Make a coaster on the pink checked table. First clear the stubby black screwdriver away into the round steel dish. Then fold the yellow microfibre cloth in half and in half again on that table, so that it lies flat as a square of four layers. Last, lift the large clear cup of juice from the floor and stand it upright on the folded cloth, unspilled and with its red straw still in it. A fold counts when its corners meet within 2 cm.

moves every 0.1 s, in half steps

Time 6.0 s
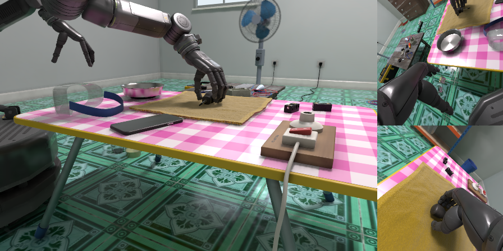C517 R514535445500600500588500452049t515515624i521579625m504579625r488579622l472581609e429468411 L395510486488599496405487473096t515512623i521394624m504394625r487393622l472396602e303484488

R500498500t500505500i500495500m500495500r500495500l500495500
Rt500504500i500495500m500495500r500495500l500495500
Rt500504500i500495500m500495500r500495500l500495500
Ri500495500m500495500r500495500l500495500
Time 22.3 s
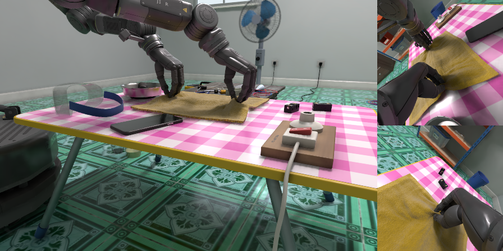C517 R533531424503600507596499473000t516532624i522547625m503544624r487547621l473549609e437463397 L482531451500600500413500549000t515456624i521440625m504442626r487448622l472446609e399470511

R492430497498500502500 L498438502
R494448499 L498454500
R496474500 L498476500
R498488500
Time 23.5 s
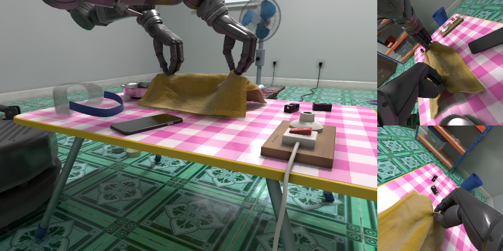C517 R531512422502600506596500472000t516532624i522547625m503545624r487547621l473549609e435465390 L482514450500600500413500550000t515456624i521440625m504443626r487448622l472446609e402466515

R478418476498504502500 L486424479e518476506
R472422463498506502500 L481426468500504500500e518478498
R465432452498506502500 L476432461500504500500
R458446441498504502500 L469440451500506500500
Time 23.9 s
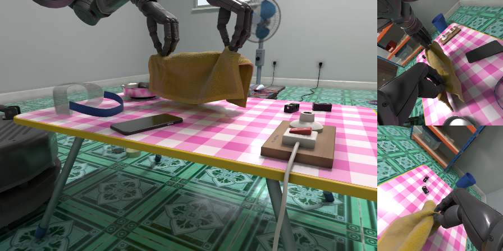C517 R526498415502600505595500469000t516532624i522548625m503545624r487547621l473549609e434465382 L478500443500600500415500553000t515456624i521440625m504443626r487448622l472446609e405462515

R452460435498504502500e478508436 L461452444500506500500
R449476429498504502500 L458468437500506500500e511494475
R447486426496504502500 L454478433e518482478
R447492424498504502500 L452486433500504500500e524470482
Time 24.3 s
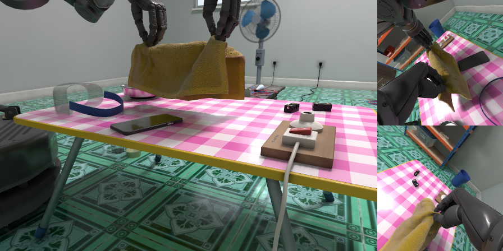C517 R516494400501600502594500466000t516532624i522548625m503545624r487547621l473549609e428468368 L470494431500600500417500555000t515456624i521440625m504443626r487448622l472446609e408460511

R447494424498506502500 L452492433498506500500e526464482
R447494424498506502500 L453494431498506500500e526462479
R449496429498504502500 L452496433500504500500e527460473
R453496431498504502500 L454494435500504500500e527458469
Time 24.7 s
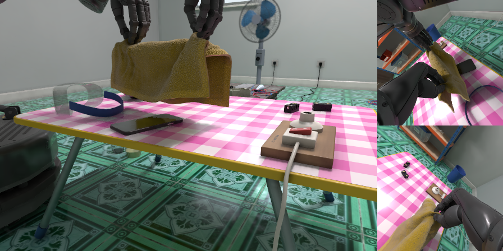C517 R506493385501600501593500463000t516532624i522548625m503545624r487547621l473549609e419469355 L460493417501600500419501558000t515456624i520440625m504443626r487448622l472446609e413453506

R458496439498504502500 L459496444500504502500e519468468
R467496452t503533486 L470496459500504502500
R477496468498502502500 L479496472
R487496485 L487496487
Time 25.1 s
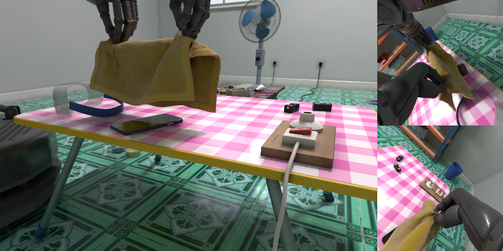C517 R500493376500600500592500461000t516533625i522548625m503545624r487547621l473549609e412468347 L455493409500600500420500560000t516456624i520440625m504443626r487448622l472446609e415448501

R494496495
hold
hold
hold
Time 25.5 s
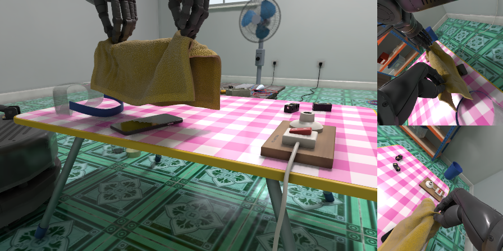C517 R500493376500600500592500461000t516533625i522548625m503545624r487547621l473549609e412468346 L455493409500600500420500560000t516456624i520440625m504443626r487448622l472446609e415449500

hold
hold
hold
hold
